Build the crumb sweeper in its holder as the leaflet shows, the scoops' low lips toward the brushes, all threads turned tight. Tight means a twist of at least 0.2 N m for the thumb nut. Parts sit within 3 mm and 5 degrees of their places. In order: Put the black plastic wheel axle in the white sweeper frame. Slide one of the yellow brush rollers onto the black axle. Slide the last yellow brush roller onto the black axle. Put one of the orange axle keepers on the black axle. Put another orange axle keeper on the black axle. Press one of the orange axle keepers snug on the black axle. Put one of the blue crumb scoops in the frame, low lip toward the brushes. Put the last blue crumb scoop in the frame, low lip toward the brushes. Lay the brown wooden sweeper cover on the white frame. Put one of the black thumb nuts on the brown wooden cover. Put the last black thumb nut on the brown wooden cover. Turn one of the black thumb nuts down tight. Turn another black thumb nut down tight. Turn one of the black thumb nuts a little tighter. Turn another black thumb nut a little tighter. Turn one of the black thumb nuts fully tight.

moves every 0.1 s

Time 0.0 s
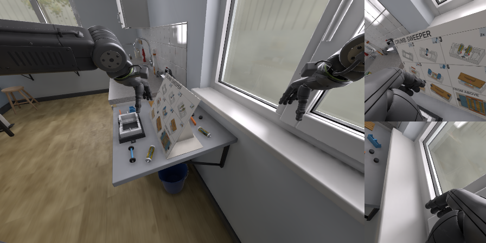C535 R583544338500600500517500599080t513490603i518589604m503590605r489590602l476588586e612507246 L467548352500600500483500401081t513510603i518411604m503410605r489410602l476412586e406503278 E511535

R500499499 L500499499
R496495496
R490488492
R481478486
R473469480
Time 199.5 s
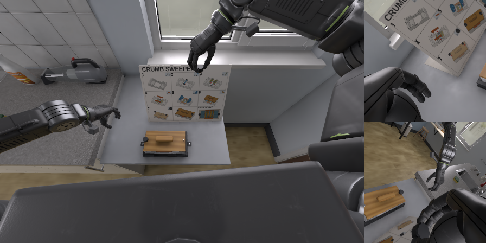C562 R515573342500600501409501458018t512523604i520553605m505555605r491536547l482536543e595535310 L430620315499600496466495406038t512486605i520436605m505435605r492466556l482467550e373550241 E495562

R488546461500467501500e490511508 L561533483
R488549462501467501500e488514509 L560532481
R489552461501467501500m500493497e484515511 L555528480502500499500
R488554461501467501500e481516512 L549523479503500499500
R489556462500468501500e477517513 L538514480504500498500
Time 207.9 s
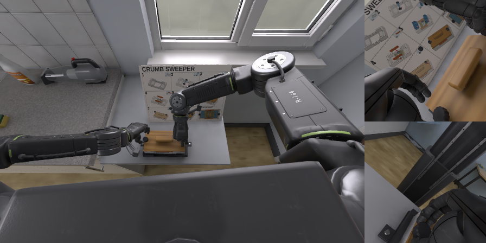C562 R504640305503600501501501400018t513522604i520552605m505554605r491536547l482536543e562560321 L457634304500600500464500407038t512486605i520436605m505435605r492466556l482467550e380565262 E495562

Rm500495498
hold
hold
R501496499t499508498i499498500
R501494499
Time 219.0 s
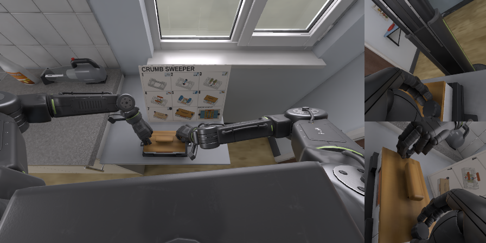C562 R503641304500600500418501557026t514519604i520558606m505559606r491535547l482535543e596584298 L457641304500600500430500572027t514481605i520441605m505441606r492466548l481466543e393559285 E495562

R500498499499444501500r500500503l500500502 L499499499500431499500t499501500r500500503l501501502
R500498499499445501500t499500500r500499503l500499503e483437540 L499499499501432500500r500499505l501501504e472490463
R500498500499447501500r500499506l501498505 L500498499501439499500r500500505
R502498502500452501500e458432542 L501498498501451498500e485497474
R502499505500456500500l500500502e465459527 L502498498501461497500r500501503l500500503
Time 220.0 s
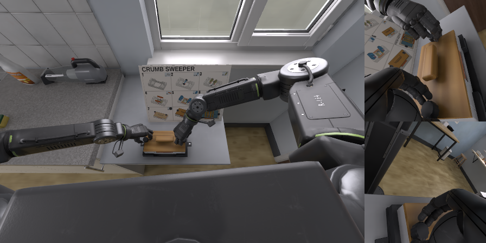C562 R503641304501600501437501422028t513519604i520560606m505560606r492534555l482533549e579561317 L457641303499600499418499443029t513481605i520440605m505440606r492466555l482467550e379563260 E495562

R499499499499441500500e451503513 L500499501502442500500
R500499499499441500500e449498512 L500499501502435500500
R500499499500442500500e444487512 L501498501502432500500
R501499499500456499500 L501497501502447500500
R501499500501474499500e471489505 L501498500502468500500
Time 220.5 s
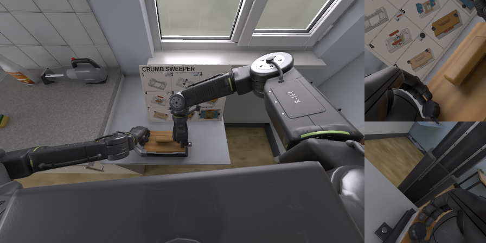C562 R503640304499600499512499401028t513519604i520560606m505560606r492534555l482533550e560559321 L458641304500600499487499401029t513481605i520440605m505440606r492467555l482467550e384578258 E495562

L501499499
hold
hold
hold
R501500499500501500500t500504500i500494500m500495500 L501500499500501500500t500493500i500505500m500506500
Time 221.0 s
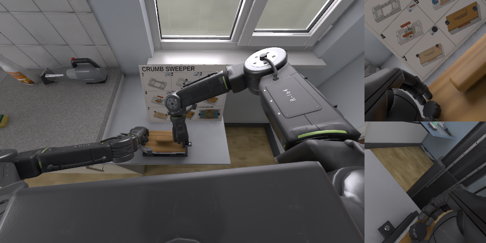C562 R503640304500600500521500402028t513519604i520560606m505560606r492534555l482533550e557558322 L457640304500600500499500400029t513481605i520440605m505440606r492467555l482467550e386581258 E495562

R501500499500502500500t500505500m500494500 L501500499500503500500i500506500
R502501499500506500500i500494500 L501500499500506500500t500493500i500506500m500506500
R502501498500511500500t500499500i500495500m500494500 L502500498500511501500t500499499i500506500m500507499
R503502498500528500500t500502499i499497499m500498499e524502497 L502501498500524501500t500493498i500502499m500503498
R503502499500545500500t501507498i499496498m500497498l501500499 L502501498500538500500t501489497i499504499m500504498r500500499l500499499
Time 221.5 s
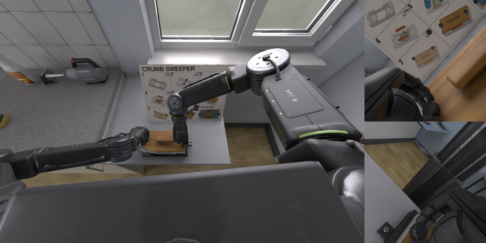C562 R503641304501600500509500400021t512520605i521553606m505553606r492534555l482533550e560558322 L458641304499600500487500401020t513478605i520446606m505446606r492467555l482467550e385579258 E495562

R502501499500558500500t502513497i499496498m500497498r500500497l501500498e547499492 L502501498500545500500t501483496i499505498m500505498r500500497l501500498
R502500499500563501500t503515497i499495499m500495498e547493491 L502500498500546499500i499506498m500506498
R502500499500564501500l501500498 L501499499500543499500t500486496l501500498
R502500499500562501500i499495499r500500498l500500498 L501499499500540499500r500500498l500500498
R502500499500555501500t504512497r500500498e532492490 L501500499500537499500r500500498
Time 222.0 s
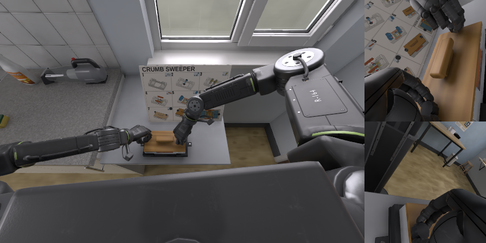C562 R503641304501600501431501428019t511522604i520553606m506554605r492534552l483533548e578555319 L458641303499600500432500427018t513476605i520446605m505445605r492467552l483467547e380568257 E495562

R502500498500547501500t504512497i499494498r500500498l500500498e526499490 L502500499500536500500
R502500497499538502500e526509488 L502500499500535500500m500507497r500500498l500500498e505473529
R501500497499531502500r500500498l500501498e526519485 L502500500500536500500e508472533
R501500497500527501500 L501500500500539500500e510480530
R502500498500525501500 L501499500500542501500t502486496m500506498r500499498l500499499
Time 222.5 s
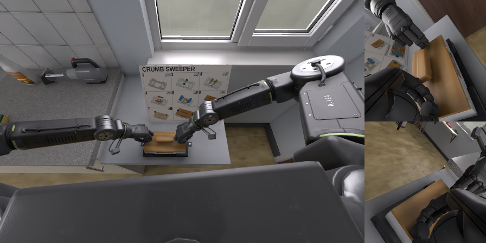C562 R503641304500600499403500474019t511523604i520553605m506554605r492534550l482534545e588558314 L458641303500600500404500471018t512477605i520447605m505446605r492467550l482467545e381558266 E495562

R501500498500526500500t504512497r500501498l500501498 L501499500500547500500
R501500498500527500500 L502499499500552499500
R501500499501532500500t504511497m499493497 L502499499499555499500
R502500499501537500500 L502499498499556499500r499499499l500499499
R502500499501546500500 L502499498499557500500e529507536
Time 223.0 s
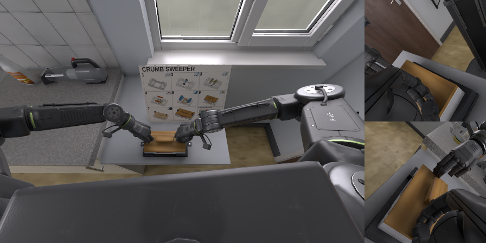C562 R503641304501600499401501515018t512523604i520553605m505555605r492535548l482535543e597572304 L458641304500600501408500540018t514476605i520446605m505445605r492466548l482466544e387559277 E495562

R502500499501554500500r500501499 L502500498499557500500
R502500499501561500500e490549475 L502500499500557500500e536499539
R502499499502562501500 L502499498500554500500
R502499499502546501500e480532489 L502499498500539501500t498486496r500499499
L502499498499522501500
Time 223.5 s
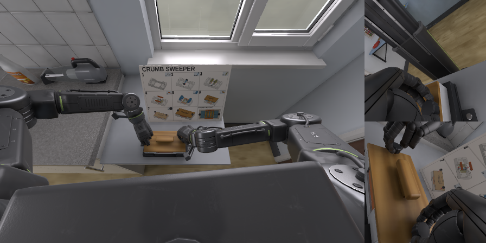C562 R503641304500600499439501579018t514524604i520554605m505555605r492535547l482535543e593591294 L458641304502600501460500592018t514476605i520446605m505446605r491465547l482465543e399559290 E495562

R502499498501510500500
Rt500510497m500493498r499501500
L502499498500501501500
hold
Rt500505499i499496499m500496499 Lt499493498i499503499m500503499
R502499499500499500500t501500500i500499500m500500499r501499500 L502499498500499501500t499500500i500501500m500501500
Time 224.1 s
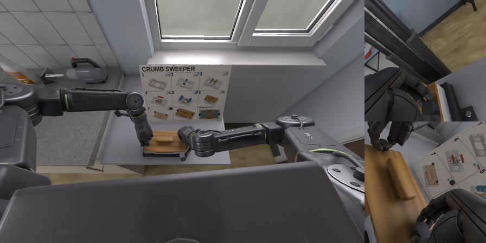C562 R503641304500600500446500584018t514524604i520554605m505555605r491536547l482535543e592592294 L458641304501600500467500594018t514476605i520446605m505446605r491464547l482465543e401559292 E495562

R502499499500494500500t500499500i500501500m500501500 L502498498500494501500t500501500i500499500m500499500
R502498499500487500500t500498500i500501500m500501500 L502498498500487501500t500501500i500498500m500498500
R501498499500475500500t500498500i500502500m500502500 L501498499500473500500t500501500i500497500m500497500e485498487
R500499499500461500500t500497500i500502500m500502500 L501499499500456500500t500502500i500497500m500497500
R500499499500450500500t500498500i500502499m500502499 L500499499500442500500t500502500i500497500m500497500
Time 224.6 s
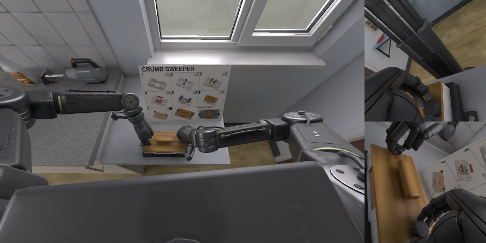C562 R503641304500600500427501569024t514521604i521558606m505558606r492535547l482535543e595587296 L458641304500600500444500583025t514480605i520443605m505443605r491464547l482465543e396559288 E495562

R500499499500445500500e509451526 L499500498500434500500t500502499e464496460
R500498499500444501500 L499499498500431500500
R500498499499445501500 L499500498500432500500r500500501l500500501
R501498500499447501500i500501500r500499502l500498502e468430545 L500499499500439499500t499500500r500500503e478495467
R501498502499451501500t499499500r500499505l500498504e459434542 L501498498501451498500r500501503l500502504
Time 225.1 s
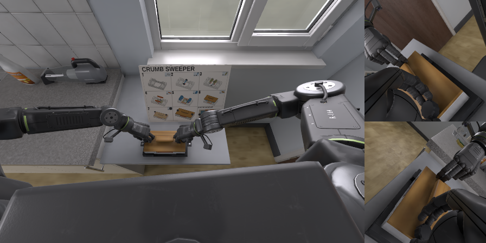C562 R503641303501600499400501497027t514520604i521559605m505559605r492535547l482534543e593566309 L457641304498600500400498504029t514482604i520441605m505441605r491464548l482465544e384556273 E495562

R502499505500454500500e465460528 L502498498501461498500t499499500r500502506l500501503
R501499505501452500500e477493513 L502498497501466498500l501502503
R500498501500447501500i499500500l501500501e480515506 L502498498500467499500r500500503l501501503
R499497498498443501500r499500502l501500501 L502499498500464500500r500500502
R500497497498441501500l501500501 L502499499500459500500r500500502
